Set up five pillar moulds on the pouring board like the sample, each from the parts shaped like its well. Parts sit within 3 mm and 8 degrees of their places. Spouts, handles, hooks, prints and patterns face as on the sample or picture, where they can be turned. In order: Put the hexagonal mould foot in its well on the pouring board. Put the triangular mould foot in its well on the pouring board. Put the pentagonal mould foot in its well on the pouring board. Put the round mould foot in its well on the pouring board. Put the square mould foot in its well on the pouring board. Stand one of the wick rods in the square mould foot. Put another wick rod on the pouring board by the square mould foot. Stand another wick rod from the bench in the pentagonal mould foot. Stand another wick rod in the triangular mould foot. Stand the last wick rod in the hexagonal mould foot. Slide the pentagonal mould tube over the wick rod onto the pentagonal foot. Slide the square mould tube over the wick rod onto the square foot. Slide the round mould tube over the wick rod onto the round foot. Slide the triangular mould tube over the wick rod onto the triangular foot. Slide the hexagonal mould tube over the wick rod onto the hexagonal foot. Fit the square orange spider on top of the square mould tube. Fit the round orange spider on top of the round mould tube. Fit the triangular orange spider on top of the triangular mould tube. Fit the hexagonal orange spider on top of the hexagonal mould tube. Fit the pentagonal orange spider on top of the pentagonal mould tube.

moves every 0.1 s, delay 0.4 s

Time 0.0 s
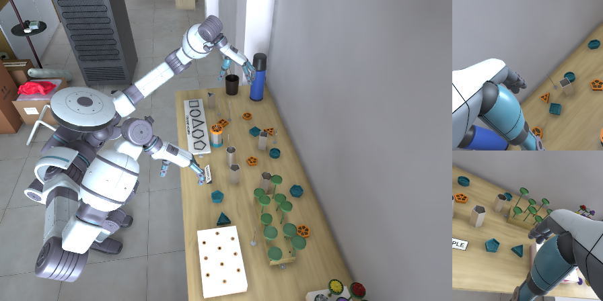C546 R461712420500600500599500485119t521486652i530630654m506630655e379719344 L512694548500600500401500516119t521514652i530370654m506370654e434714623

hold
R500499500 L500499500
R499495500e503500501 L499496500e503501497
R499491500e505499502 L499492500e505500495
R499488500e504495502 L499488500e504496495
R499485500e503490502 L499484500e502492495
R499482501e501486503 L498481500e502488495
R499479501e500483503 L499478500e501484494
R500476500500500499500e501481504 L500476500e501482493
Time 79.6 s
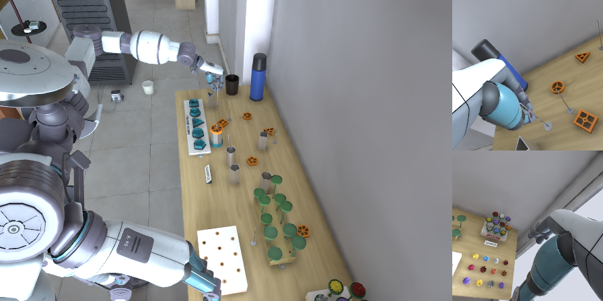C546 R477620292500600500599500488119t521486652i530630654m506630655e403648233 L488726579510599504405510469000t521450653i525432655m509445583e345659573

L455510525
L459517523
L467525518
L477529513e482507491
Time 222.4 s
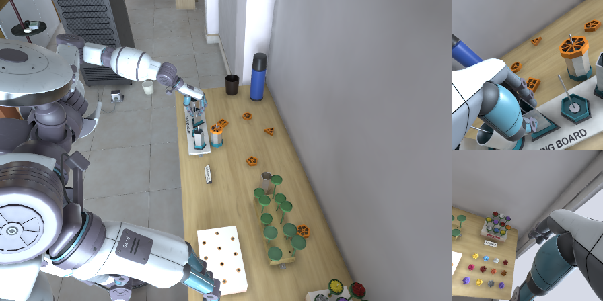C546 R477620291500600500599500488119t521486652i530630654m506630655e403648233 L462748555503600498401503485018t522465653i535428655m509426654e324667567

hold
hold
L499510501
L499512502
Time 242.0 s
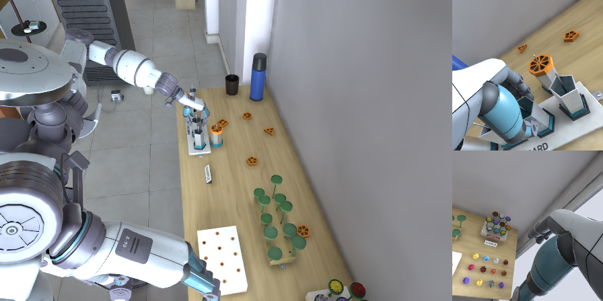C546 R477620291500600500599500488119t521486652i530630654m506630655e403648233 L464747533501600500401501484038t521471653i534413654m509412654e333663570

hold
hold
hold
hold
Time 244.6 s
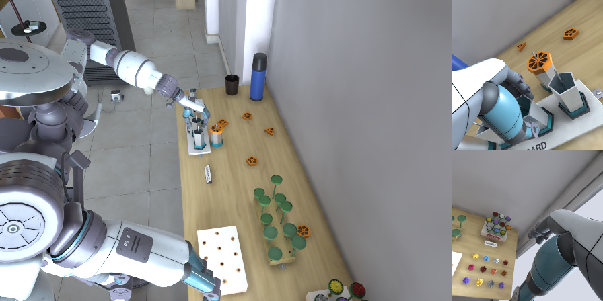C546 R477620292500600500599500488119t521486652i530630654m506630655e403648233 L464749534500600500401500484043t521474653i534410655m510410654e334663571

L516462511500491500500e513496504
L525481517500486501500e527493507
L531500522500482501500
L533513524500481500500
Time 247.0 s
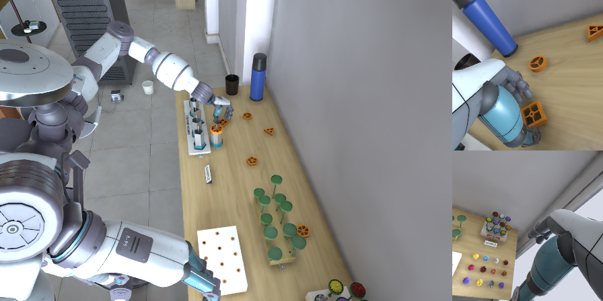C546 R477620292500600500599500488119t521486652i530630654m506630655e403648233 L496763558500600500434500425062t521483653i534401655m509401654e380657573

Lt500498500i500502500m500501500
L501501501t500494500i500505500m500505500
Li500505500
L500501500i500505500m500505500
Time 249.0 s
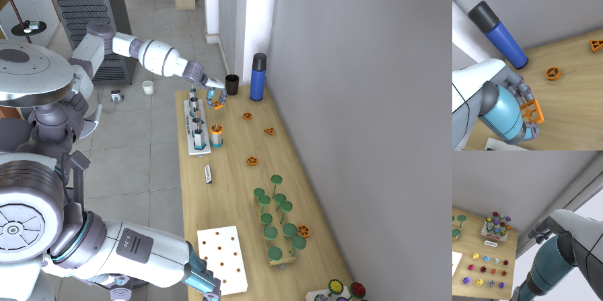C546 R477620292500600500599500488119t521486652i530630654m506630655e403648233 L487740567500600500423500436040t521474653i534414655m509412654e358657574

L465477533499517500500e460516488
L465480533500517500500
L466494532500516501500
L470505529500514501500
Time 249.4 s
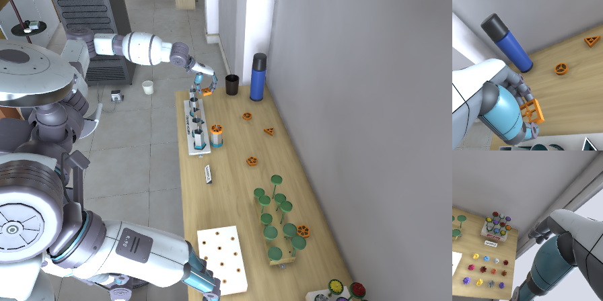C546 R477620292500600500599500488119t521486652i530630654m506630655e403648233 L473728580500600500411500455040t521474653i534414655m509412654e336662571

L481515519500509501500
L491519509500504500500e496503498
L498513502e499504499
L500505501
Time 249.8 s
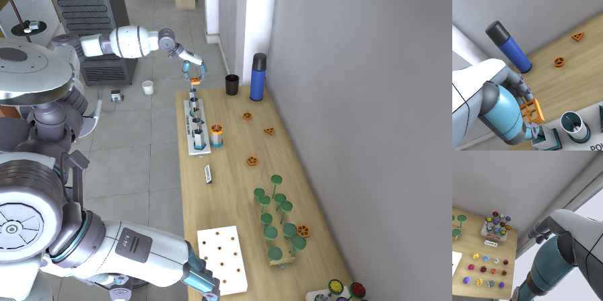C546 R477620292500600500599500488119t521486652i530630654m506630655e402648232 L458722594500600500403500477040t521474653i534414655m509412654e322667567

hold
hold
L499502499501498500500
L500503499502496500500
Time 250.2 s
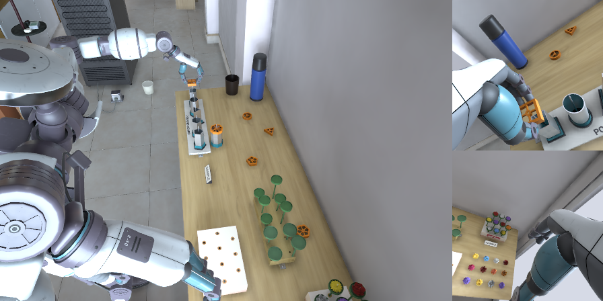C546 R477620292500600500599500488119t521486652i530630654m506630655e403648233 L455728597500600500401500483040t521474653i534414655m509412654e319669565

L500504500
L500504500501498500500
L500507500
L500510500
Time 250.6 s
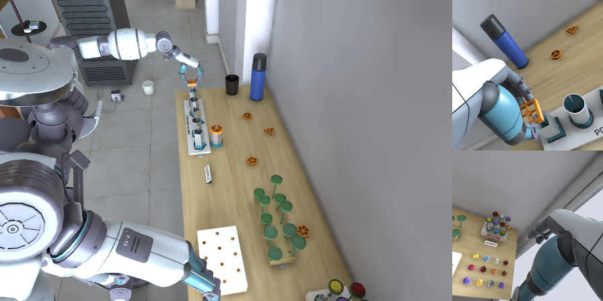C546 R477620292500600500599500488119t521486652i530630654m506630655e403648233 L454729597500600501402500481040t521474653i534414655m509412654e319669565

L500513500
L500515500
L500516500
L500516500e502503500
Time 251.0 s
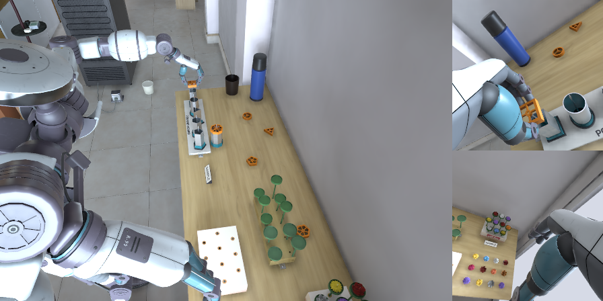C546 R477620292500600500599500488119t521486652i530630654m506630655e403648233 L454731597500600502402501479040t521474653i534414655m509412654e318668565

L500514500
L500510500500500499500
hold
hold
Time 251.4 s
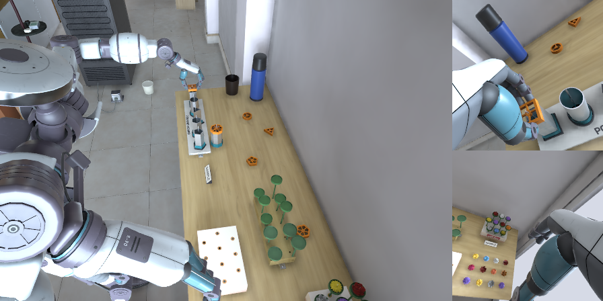C546 R477620292500600500599500488119t521486652i530630654m506630655e403648233 L454737597500600502402500479040t521474653i534414655m509412654e319668565

L500500500
Lt502486498m499507498
Lt502489499i499506499m499505499
L500501500t501496500i500502500m500502500
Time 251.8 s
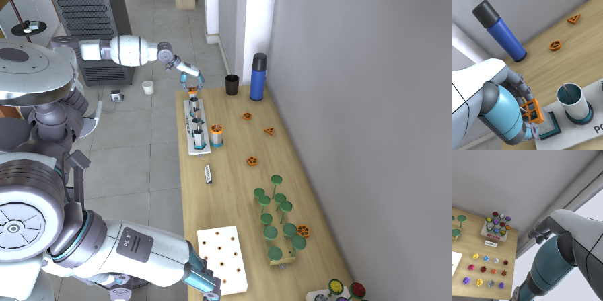C546 R477620292500600500599500488119t521486652i530630654m506630655e403648233 L454741597501600502402501479040t521474653i534414655m509412654e319668565

L501501500t500500499i500499500m501499500
hold
Lt500501500i500499500m500499500
Li500499500m500499500
L500499500t500501500i500498500m500498500
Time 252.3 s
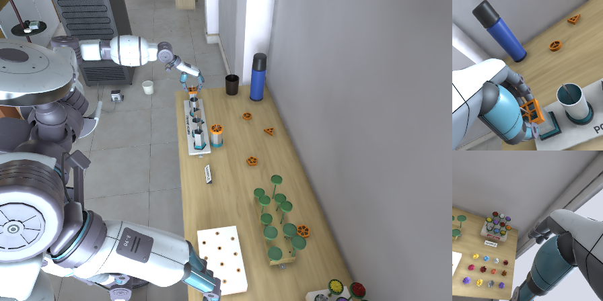C546 R477620292500600500599500488119t521486652i530630654m506630655e403648233 L454741597501600502402501479041t521474653i534413655m509412655e319668565

L500489500t500505500i500494500m500494500
L501477500t500508500i500490500m500491500
L505465499t500510500i500488500m500489500
L512462496500499500500t500506500e508499503
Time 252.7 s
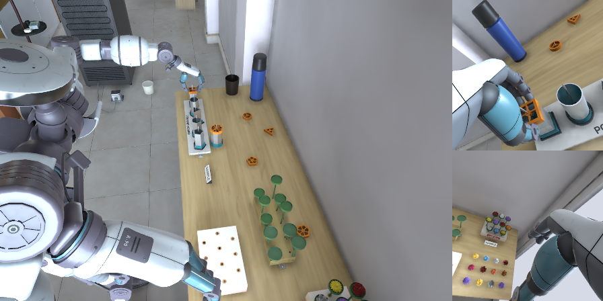C546 R477620292500600500599500488119t521486652i530630654m506630655e403648233 L455741597501600502402501479044t521477653i534412655m509411655e319668565

L528476490500497501500e523494509
L543497485500495501500t501500500e536489513
L551512484500495500500e546485515
L552518484500495500500e548484513
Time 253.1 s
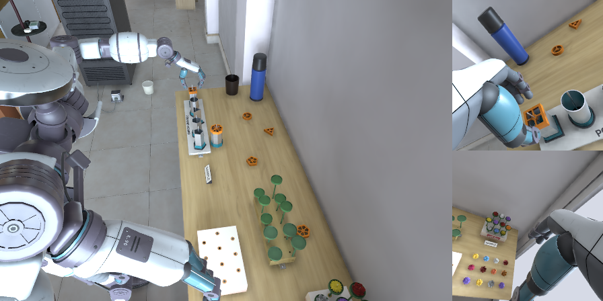C546 R477620292500600500599500488119t521486652i530630654m506630655e403648233 L455733597501600502402501479061t521484653i534402655m509402655e319668565

L549522483499495500500e551485511
L549521483500495500500
L548522484500495499500
L549523483500495499500
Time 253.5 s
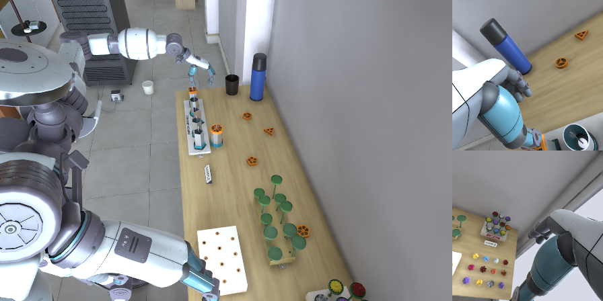C546 R477620292500600500599500488119t521486652i530630654m506630655e403648232 L471728592500600502404501473068t521486653i534398655m509398655e332664570

L549523484500494500500
L549523484500494500500
L548524484500495499500e559493494
L547524484500495499500
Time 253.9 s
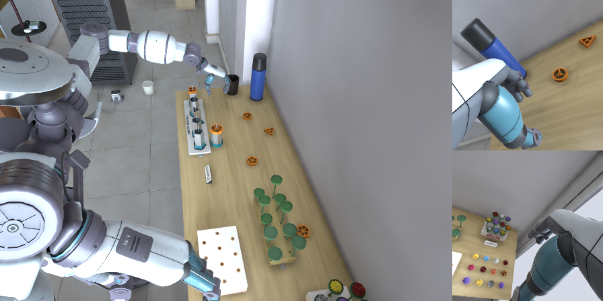C546 R477620292500600500599500488119t521486652i530630654m506630655e403648233 L492737585500600501406500466067t522486653i534398655m509398655e355657574

L544525485501495499500
L538529487501496500500
L528526491500497499500
L517521495
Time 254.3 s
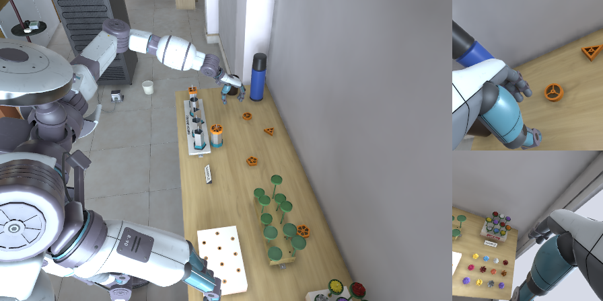C546 R477620292500600500599500488119t521486652i530630654m506630655e402648233 L512747578499600500409499459067t522486653i534398655m509398655e379654573

L506513499e511502497
hold
hold
L500498500
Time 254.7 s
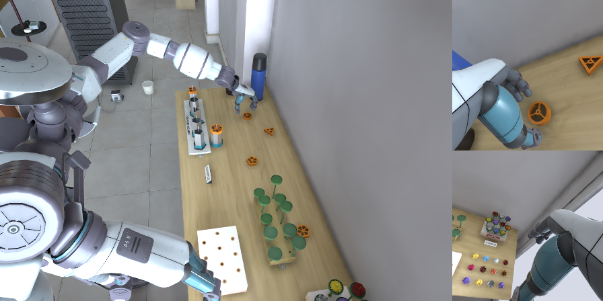C546 R478620291500600500599500488119t521486652i530630654m506630655e402647232 L529758572499600500412499453067t522486653i534398655m509398655e400655569

hold
hold
L500501501
hold
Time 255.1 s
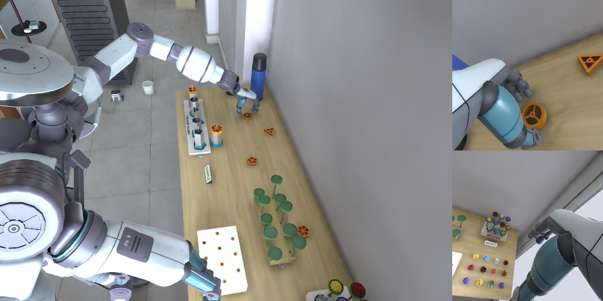C546 R477620292500600500599500488119t521486652i530630654m506630655e403648233 L530761572500600500412500453067t522486653i534398655m509398655e403656568

hold
hold
L500506500
L501511500
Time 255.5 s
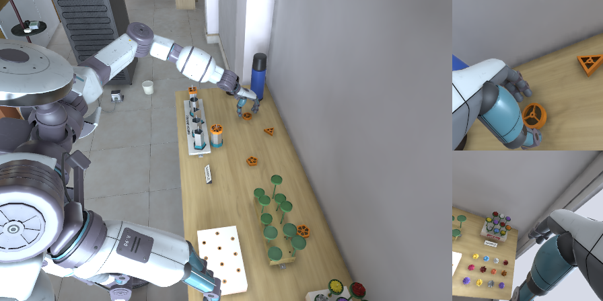C546 R477620292500600500599500488119t521486652i530630654m506630655e403648233 L530761572500600500412500453067t522486653i534398655m509398655e403656568

L501514500
L501511500
L500507500
hold
hold
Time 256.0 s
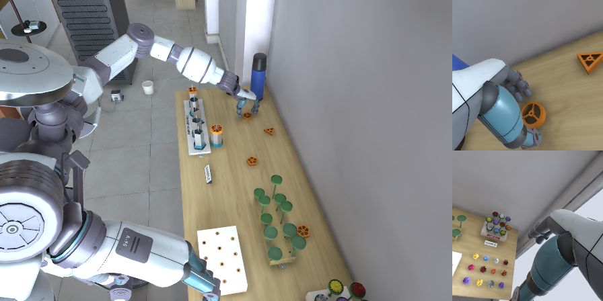C546 R477620292500600500599500488119t521486652i530630654m506630655e403648233 L530764572500600500412500453067t522486653i534398655m509398655e403657568

hold
L500501500t500497500i500502500m500502500
Lt500494500i500505500m500505500
L499501500
